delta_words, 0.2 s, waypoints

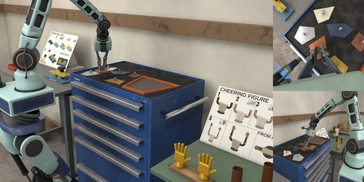R -203 429 1695, -9 93 36, 97 0 24, 12. Base. Camera 501, 0 33 95, 100 0 0

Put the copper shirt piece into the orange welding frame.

R right 20 up 9 near 18 cw 16 close 12 B500500500
